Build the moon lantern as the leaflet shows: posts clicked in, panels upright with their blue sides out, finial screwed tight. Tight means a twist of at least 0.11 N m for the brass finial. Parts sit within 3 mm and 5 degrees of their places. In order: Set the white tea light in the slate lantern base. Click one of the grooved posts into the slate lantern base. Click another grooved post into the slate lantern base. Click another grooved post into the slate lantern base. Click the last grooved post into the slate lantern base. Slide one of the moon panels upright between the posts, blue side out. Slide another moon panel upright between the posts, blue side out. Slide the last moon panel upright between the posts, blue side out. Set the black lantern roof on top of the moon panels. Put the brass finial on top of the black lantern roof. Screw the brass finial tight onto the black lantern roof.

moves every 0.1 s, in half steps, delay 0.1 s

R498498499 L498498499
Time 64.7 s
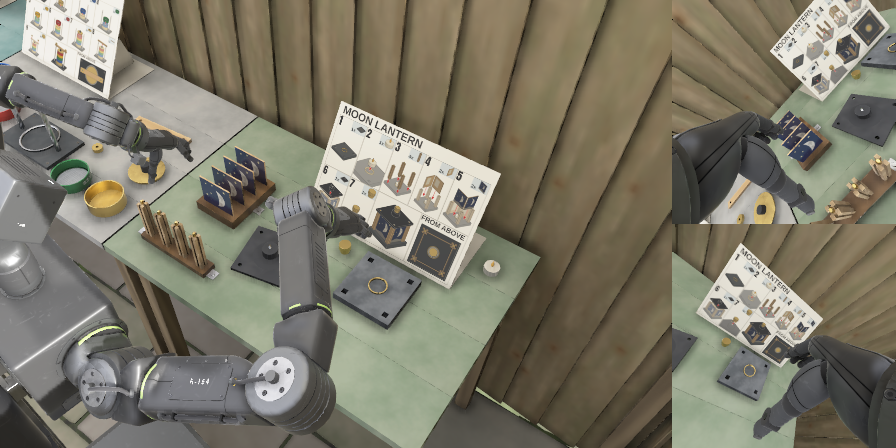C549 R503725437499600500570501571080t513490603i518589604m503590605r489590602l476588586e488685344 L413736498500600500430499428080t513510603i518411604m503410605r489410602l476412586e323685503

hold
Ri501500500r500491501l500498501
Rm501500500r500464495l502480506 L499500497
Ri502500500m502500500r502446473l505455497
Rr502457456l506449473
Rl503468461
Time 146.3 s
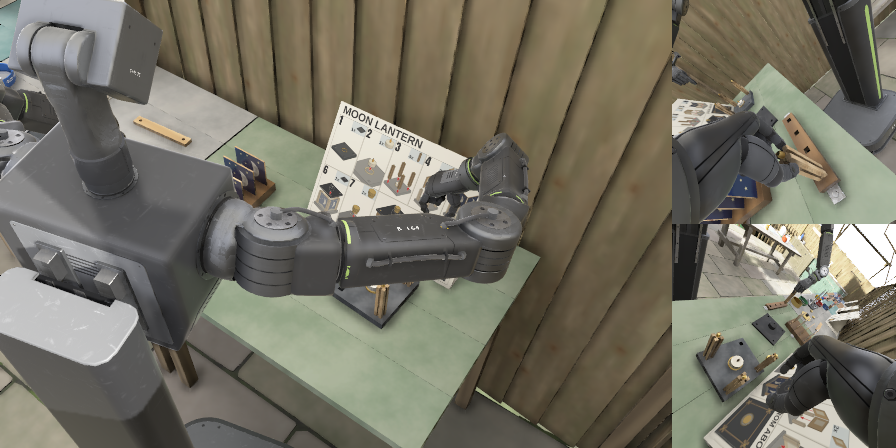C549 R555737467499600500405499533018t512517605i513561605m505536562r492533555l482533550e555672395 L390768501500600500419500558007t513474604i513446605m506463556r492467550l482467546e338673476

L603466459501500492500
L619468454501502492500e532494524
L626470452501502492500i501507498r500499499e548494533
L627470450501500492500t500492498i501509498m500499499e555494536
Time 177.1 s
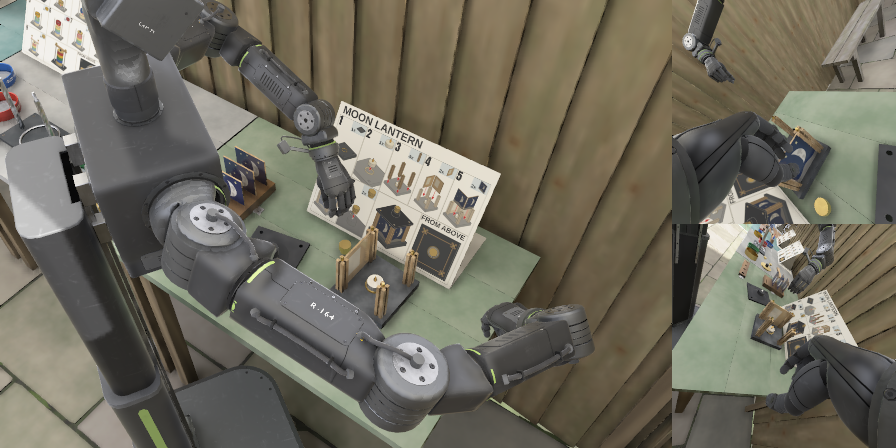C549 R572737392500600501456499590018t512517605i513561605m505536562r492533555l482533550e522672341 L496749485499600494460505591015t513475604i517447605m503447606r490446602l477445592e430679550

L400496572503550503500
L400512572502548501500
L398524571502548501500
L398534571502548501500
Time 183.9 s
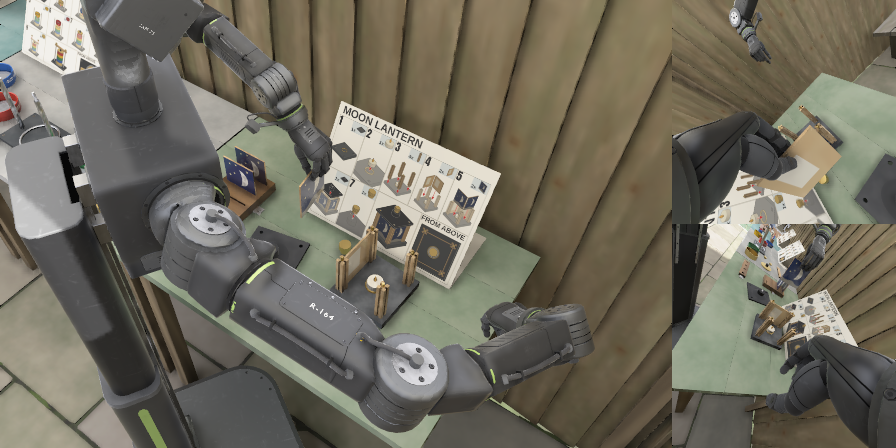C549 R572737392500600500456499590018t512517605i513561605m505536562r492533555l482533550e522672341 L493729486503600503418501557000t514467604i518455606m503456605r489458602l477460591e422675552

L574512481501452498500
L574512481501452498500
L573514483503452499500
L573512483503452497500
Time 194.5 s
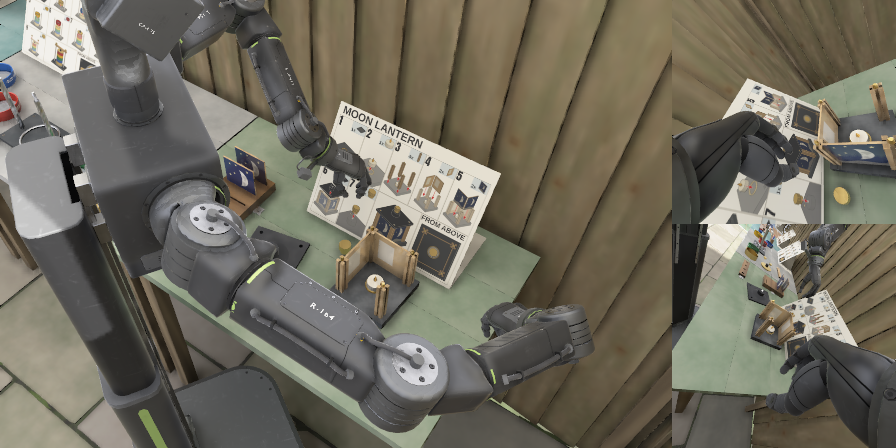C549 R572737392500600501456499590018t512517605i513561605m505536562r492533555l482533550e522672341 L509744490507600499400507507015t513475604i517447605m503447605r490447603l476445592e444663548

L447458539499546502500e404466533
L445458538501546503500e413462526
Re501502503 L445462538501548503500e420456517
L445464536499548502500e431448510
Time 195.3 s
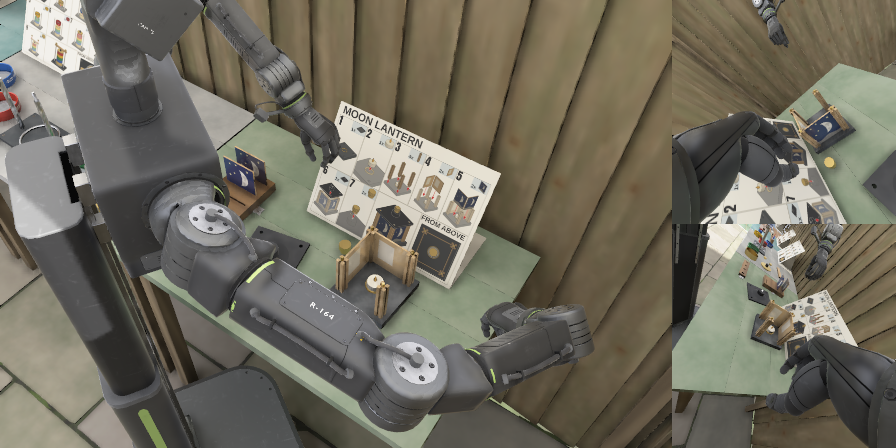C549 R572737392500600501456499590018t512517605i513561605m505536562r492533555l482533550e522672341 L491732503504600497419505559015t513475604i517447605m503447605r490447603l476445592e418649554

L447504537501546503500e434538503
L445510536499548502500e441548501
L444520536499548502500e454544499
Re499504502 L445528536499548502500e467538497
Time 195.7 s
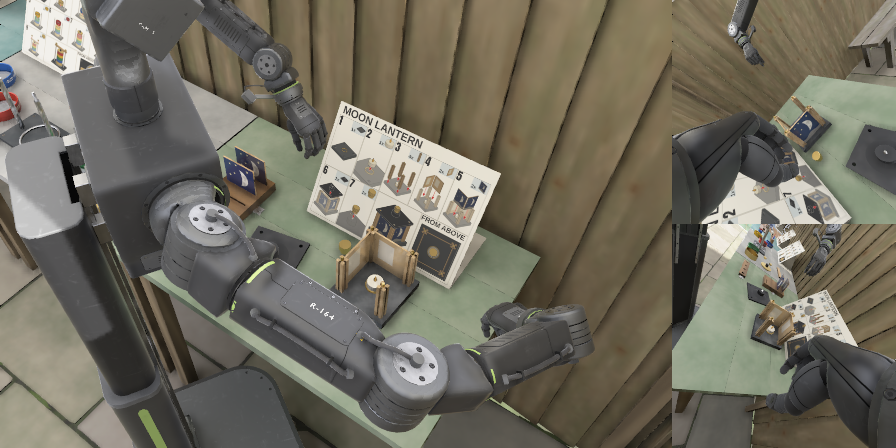C549 R572737392500600501456499590018t512517605i513561605m505536562r492533555l482533550e522672341 L483733510503600497438504578015t513475604i517447605m503447605r490447603l476445592e407656554

L445536536501548503500e480532495
L445540536501548503500
L445544536502548501500
L445546536502548501500
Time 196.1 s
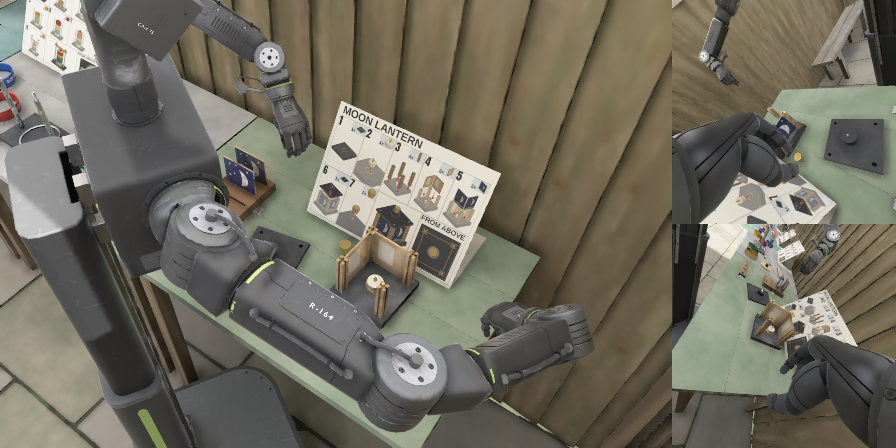C549 R572737392500600501456499590018t512517605i513561605m505536562r492533555l482533550e522672341 L474739516501600497463504593015t513475604i517447605m503447605r490447603l476445592e404660553

L445546536502548501500
L445546536504548501500
L445546536504546501500
L447546537504546501500
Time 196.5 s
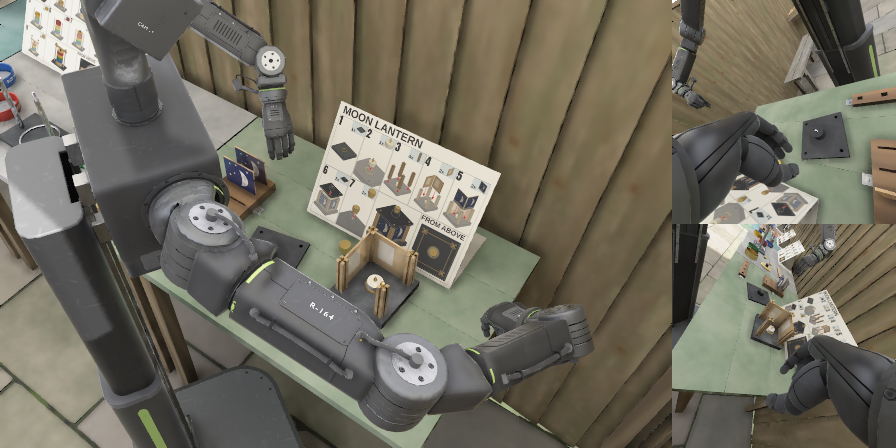C549 R572737392500600501456499590018t512517605i513561605m505536562r492533555l482533550e522672341 L465747522501600497490503599015t513475604i517447605m503447605r490447603l476445592e405662553

L445546536502546501500
L446546535502548501500
L446544535502548501500
L446544535502548501500
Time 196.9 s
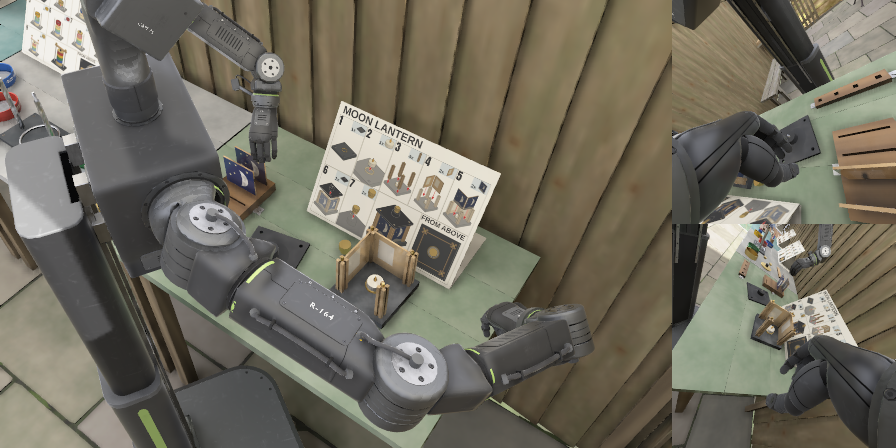C549 R572737392500600501456499590018t512517605i513561605m505536562r492533555l482533550e522672341 L456755529500600498518502598015t513475604i517447605m503447605r490447603l476445592e407665554

L447544537503546499500
L448544535503546499500
L451540532502542501500
L457536528504538501500
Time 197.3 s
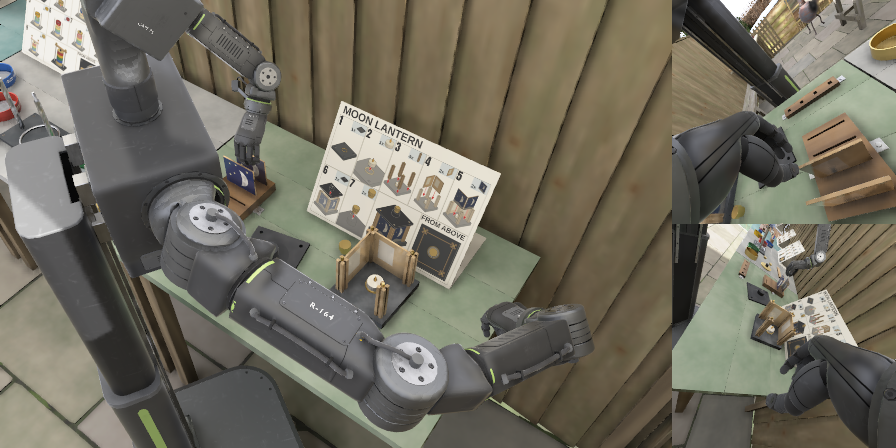C549 R572737392500600501456499590018t512517605i513561605m505536562r492533555l482533550e522672341 L447763535500600498544501590015t513475604i517447605m503447605r490447603l476445592e409667553

L466528520504528501500
L477518513503520499500
L487510508
L492504504500506500500
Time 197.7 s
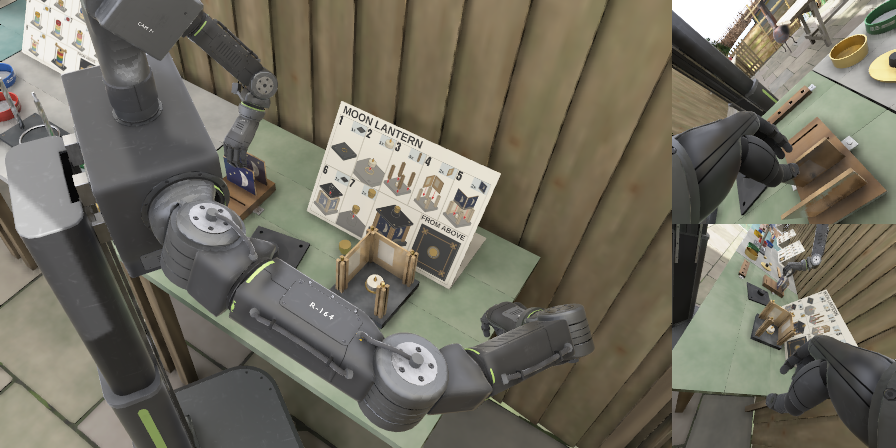C549 R572737392500600501456499590018t512517605i513561605m505536562r492533555l482533550e522672341 L442768539500600500558500581015t513475604i517447605m503447605r490447603l476445592e410668553

hold
hold
hold
hold
hold
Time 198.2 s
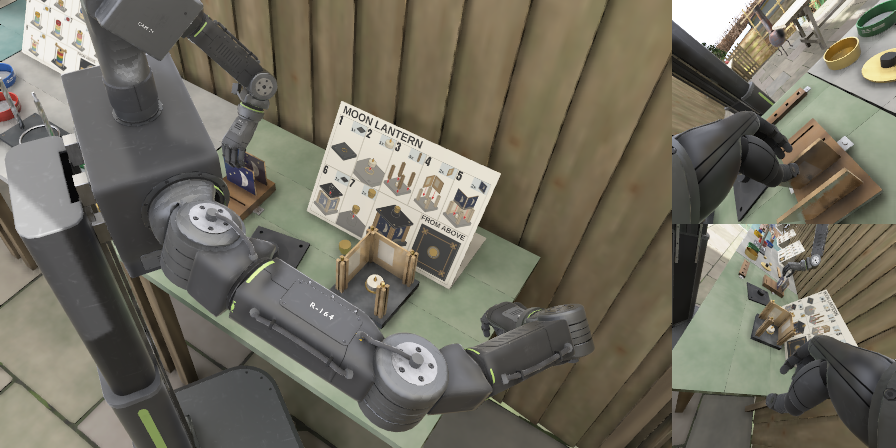C549 R572737392500600501456499590018t512517605i513561605m505536562r492533555l482533550e522672341 L441768539500600499559501580015t513475604i517447605m503447605r490447603l476445592e410669553

hold
hold
L501498496
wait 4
L497514497501498498500
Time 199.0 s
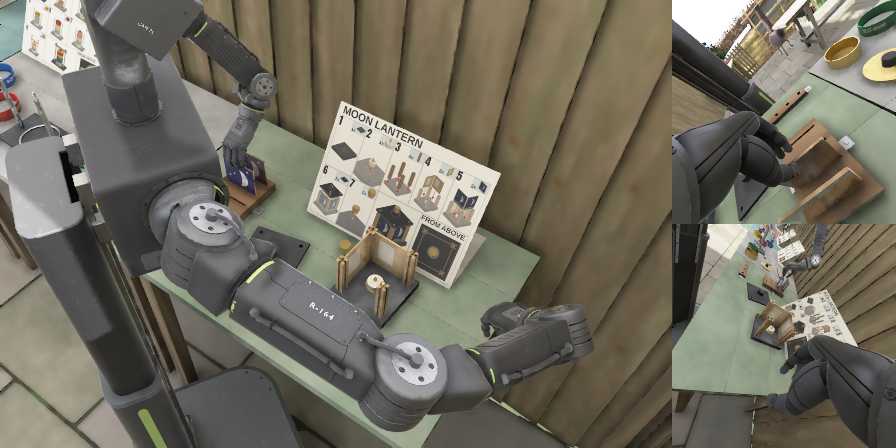C549 R572737392500600501456499590018t512517605i513561605m505536562r492533555l482533550e522672341 L442768539500600500559501580015t513475604i517447605m503447605r490447603l476445592e410669553

L497528495503496499500
L497536495e514524496
L499534497
L499522497
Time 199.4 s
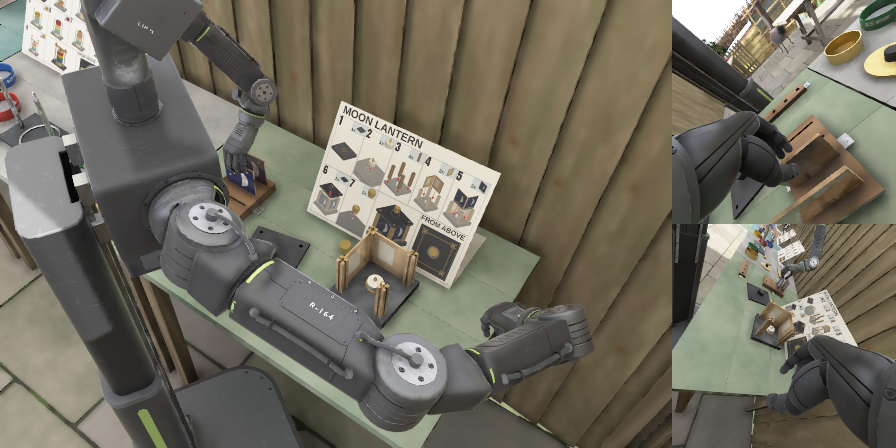C549 R572737392500600501456499590018t512517605i513561605m505536562r492533555l482533550e522672341 L442773538500600500558500581015t513475604i517447605m503447605r490447603l476445592e412672553

hold
hold
Lt500497500i500503500m500502500r500504500l500504500
Lt500495500i500506500m500504500r500506500l500506500
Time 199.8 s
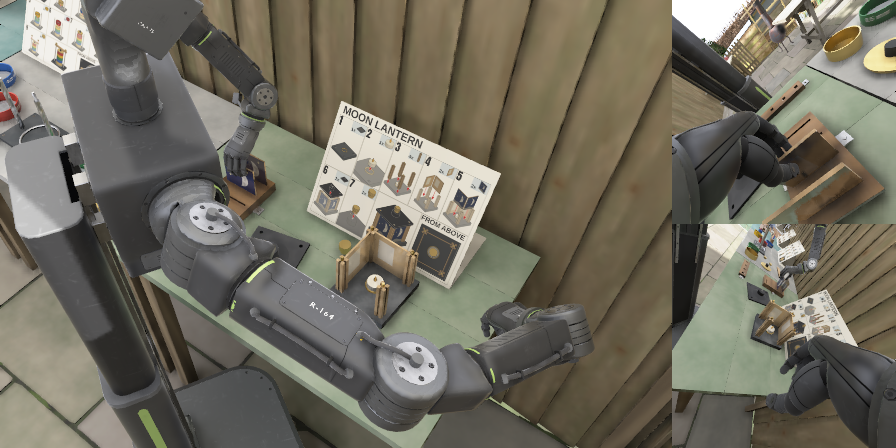C549 R572737392500600501456499590018t512517605i513561605m505536562r492533555l482533550e522672341 L442775538500600501558499581014t513474604i517447606m503447605r490447603l476446592e413672553

Lr500506500l501507500
Lt500496500i500506499m500504500r500506499l501507500
Lt500496500i500506500m500504500r500506499l500506499
Lt500496500i500505500m500504500
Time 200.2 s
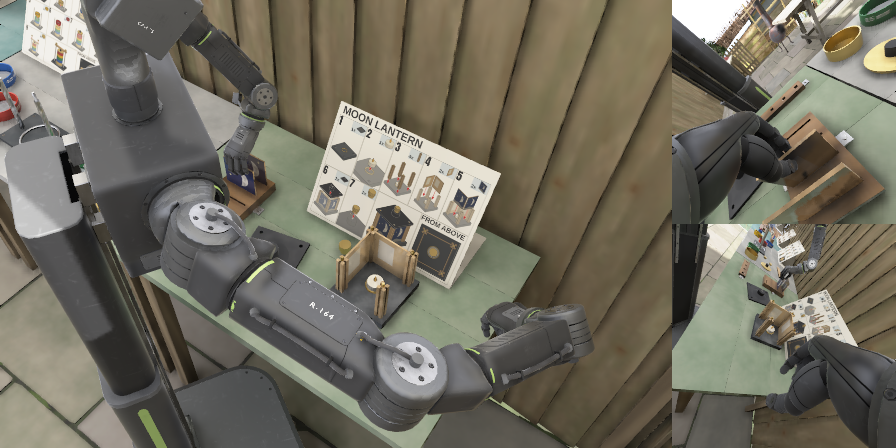C549 R572737392500600500456499590018t512517605i513561605m505536562r492533555l482533550e522672341 L442775538500600501558499581003t513469605i517454606m503452605r490455602l477454592e413672553

Lt500501500i500504500m500504500r499500500
Li500502499m500505500r500499500
L498500499t500492498i500505499m501500500r500501500l500503500
Lt501485496i500506498m501500499r501502499
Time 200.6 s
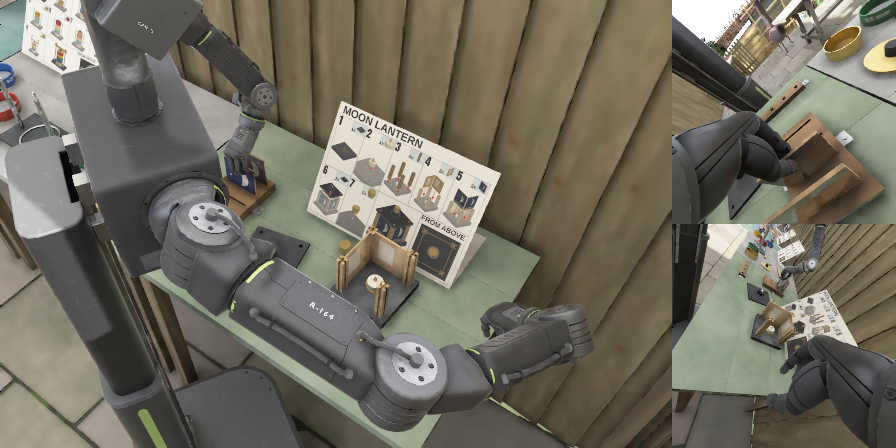C549 R572737392500600501456499590018t512517605i513561605m505536562r492533555l482533550e522672341 L442774538500600501558499581001t513471605i518458606m503457605r489455602l476457591e413672553

Lt502480493i499507497m501500498
Lt502483493m500502498r500502499l501501500
L498496499
L498480499t501485494i500509496l502502499
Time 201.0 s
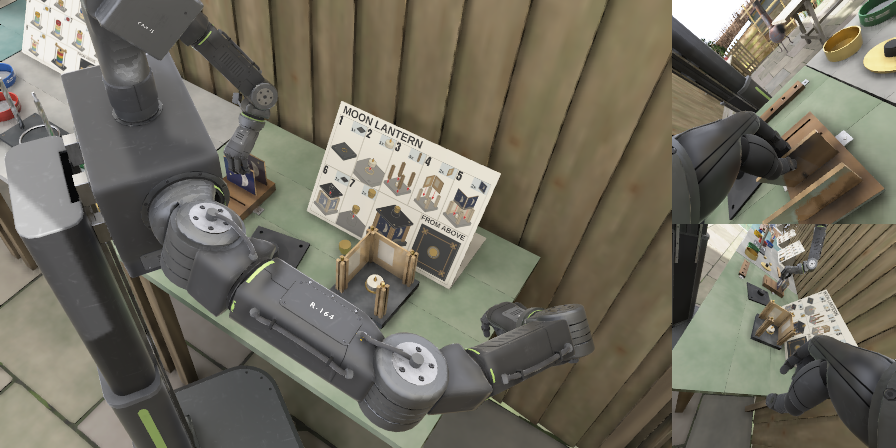C549 R572737392500600501456499590018t512517605i513561605m505536562r492533555l482533550e522672341 L442774538500600501558499581000t513468604i517456606m504455604r489456602l476457592e413672553

L501460496500498500500
L517442482498494499500l501502499
L537430464498488499500
L561424445498482499500
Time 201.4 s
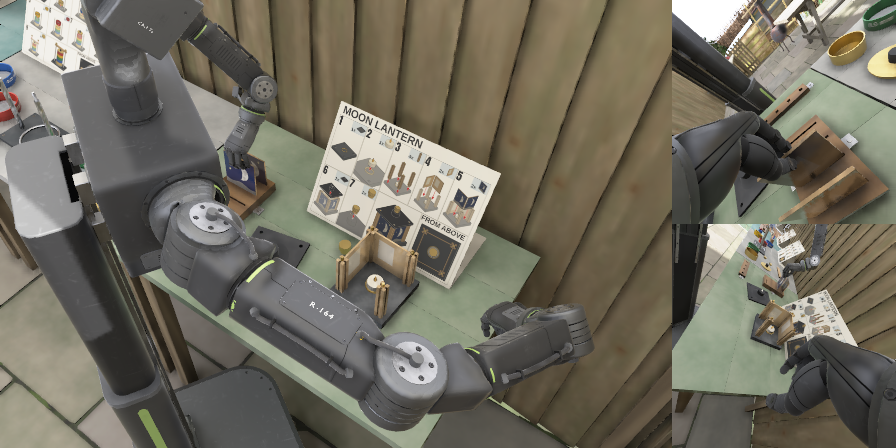C549 R572737392500600500456499590018t512517605i513561605m505536562r492533555l482533550e522672341 L444766536501600500556500583000t513468604i519456606m503456604r489457602l477458591e409669553

L576424433498478499500
L584426425498476499500
L588426422497474497500e535486503
L588426420497474497500e546484503
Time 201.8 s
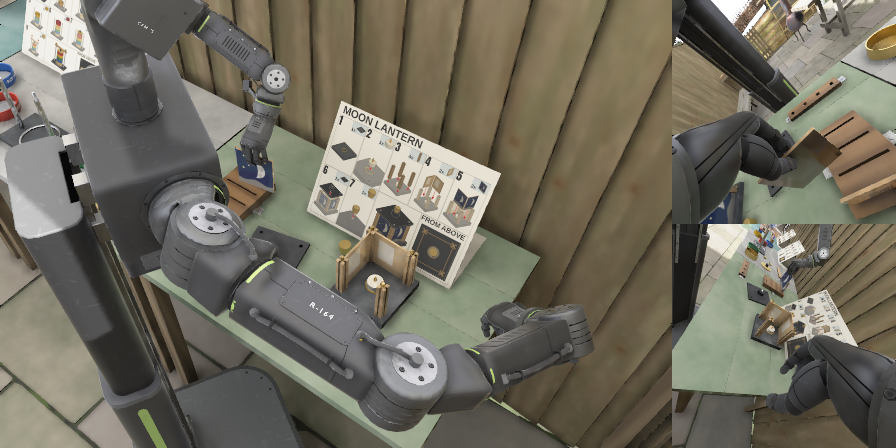C549 R572737392500600501456499590018t512517605i513561605m505536562r492533555l482533550e522672341 L458753524501600500544500590000t513468604i519456606m503456604r489457602l477458591e412666554

L588426420497474497500
L586428419497474497500
L589430418497474497500
L591436417497474497500t501485494i498510496m500501500
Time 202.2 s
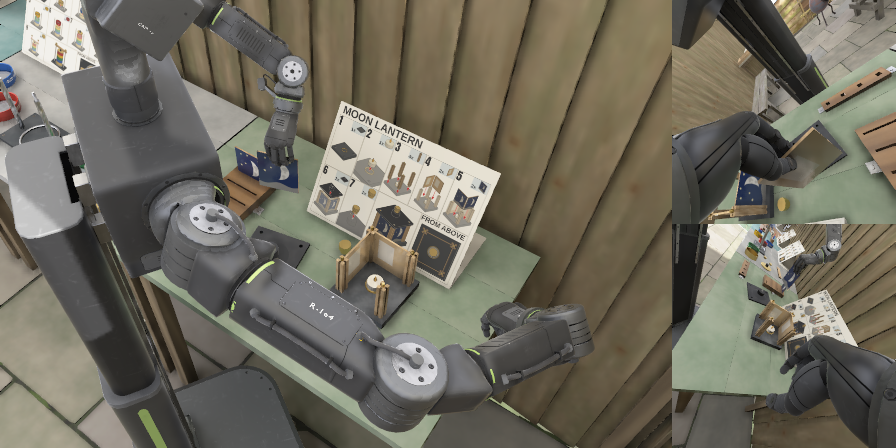C549 R572737392500600500456499590018t512517605i513561605m505536562r492533555l482533550e522672341 L475740508502600499528500596000t513468604i519456606m503456604r489457602l477458591e420664554

L594442416497474497500e582484490
L597450413497472497500
L598460411497472497500
L601472408497470497500
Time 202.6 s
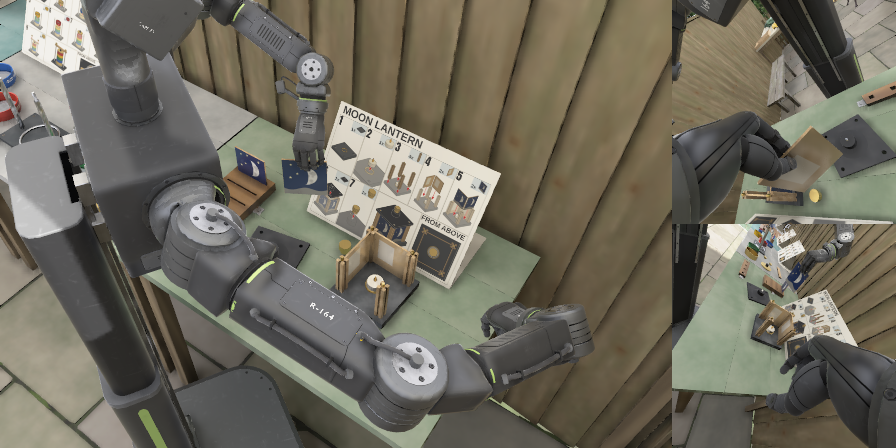C549 R572737392500600500456499590018t512517605i513561605m505536562r492533555l482533550e522672341 L490732496503600499515500599000t513467604i517455606m503455604r489457602l477459591e434662552

L601482408497470495500e598498466
L602494406499470496500e606498454
L604502406499470496500e605502447
L604510406497470495500e606504437
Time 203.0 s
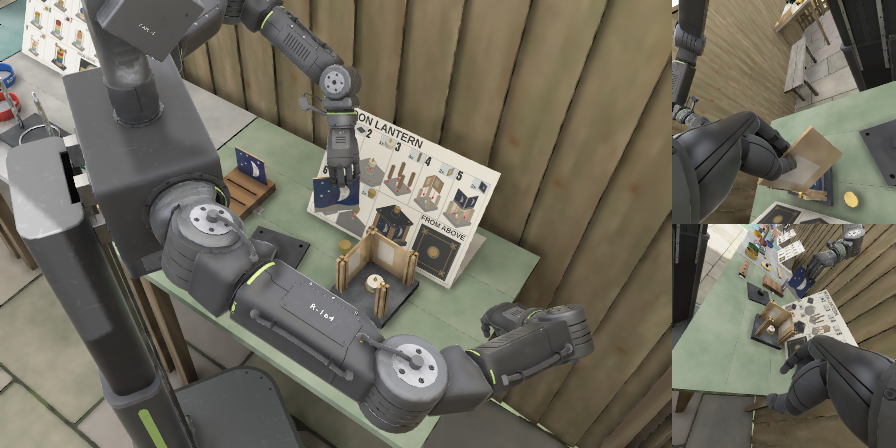C549 R572737392500600501456499590018t512517605i513561605m505536562r492533555l482533550e522672341 L508730480504600500497500600000t513467604i517455606m503455604r489457602l477459591e452661544

L601516408497470495500
L601518408498470493500t501486495i499511496l499500500
L600520409500472494500
L595520412500472494500e582510414
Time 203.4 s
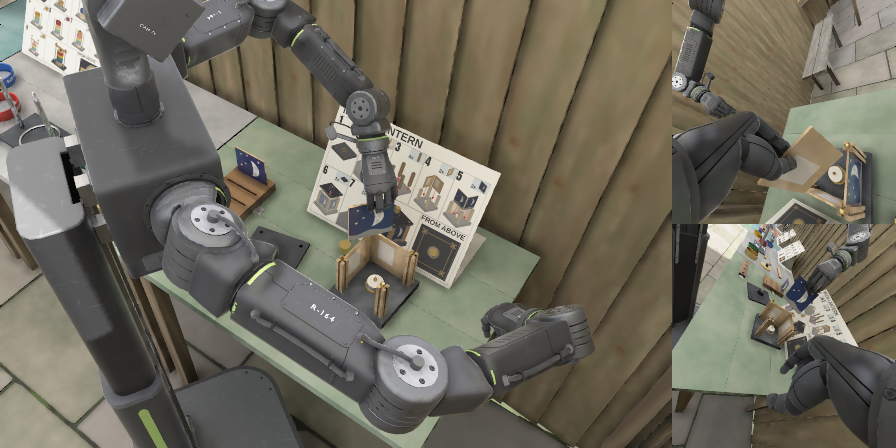C549 R572737392500600501456499590018t512517605i513561605m505536562r492533555l482533550e522672341 L526733464506600500480501598000t513467604i517455606m503455604r489457602l476458591e468663532

L588520420500474494500e571510414
L567524438499480496500e554514428
L543530460499486496500
L521524482
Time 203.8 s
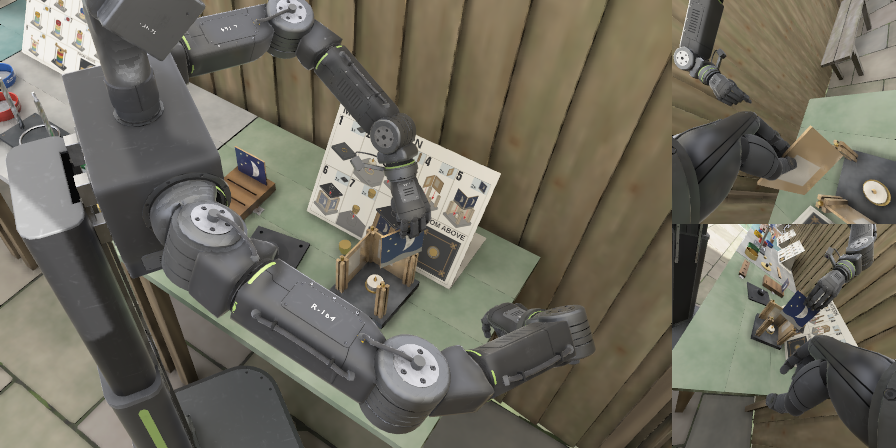C549 R573737392500600501456499590018t512517605i513561605m505536562r492533555l482533550e522672341 L538738452507600501468501595000t513467604i517455606m503455604r489457602l476458591e478664520

hold
L500504500
Lt500486495i500512495l501501500
hold
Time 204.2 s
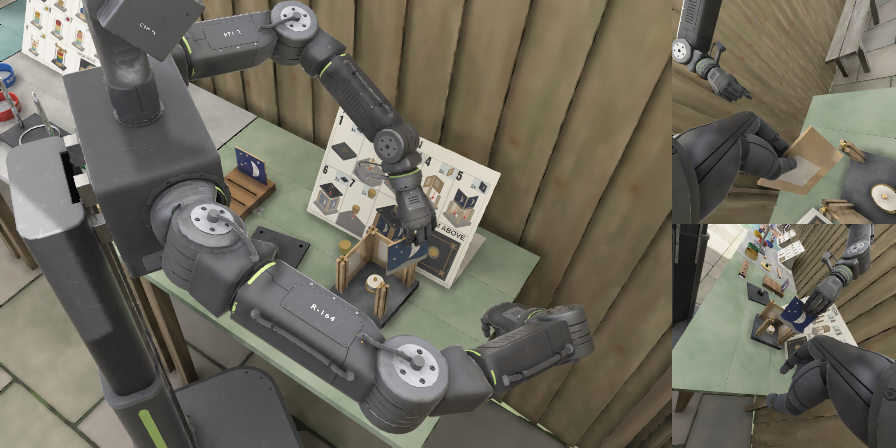C549 R572737392500600501456499590018t512517605i513561605m505536562r492533555l482533550e522672341 L540739451508600501467502594000t513467604i517455606m503455604r489457602l476458591e479666518

hold
hold
hold
hold
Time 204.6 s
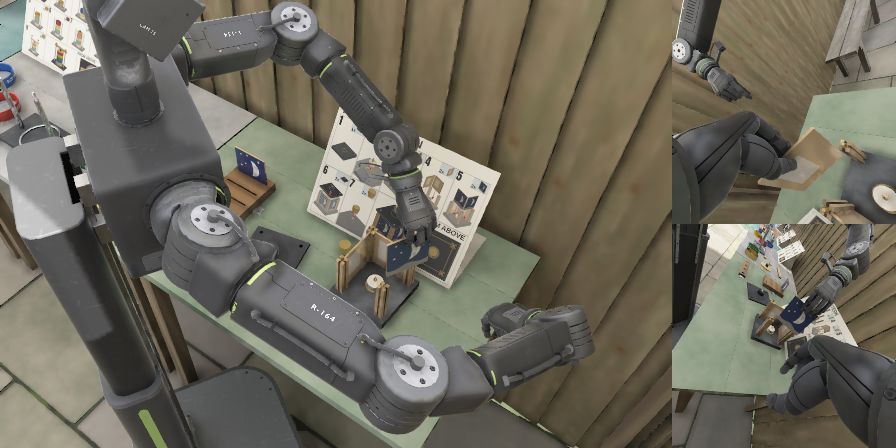C549 R572737392500600501456499590018t512517605i513561605m505536562r492533555l482533550e522672341 L540740451508600501467502594000t513468605i519456606m503456604r489457602l477459592e479666518

hold
hold
L495496503
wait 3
L496498501501492498500
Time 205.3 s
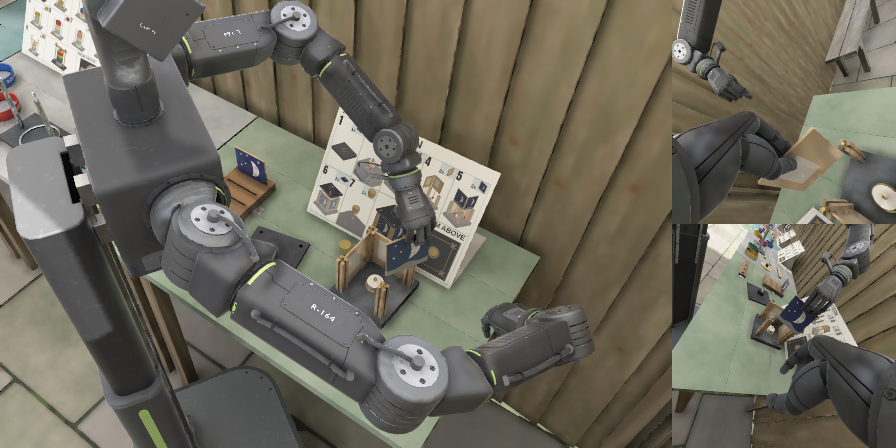C549 R572737392500600501456499590018t512517605i513561605m505536562r492533555l482533550e522672341 L540739452508600501467502594000t513468605i519456606m503456604r489457602l477459592e479665518

L496500499504484495500
L494510498
L491518495t500485494m500500501l501502499
L489520494
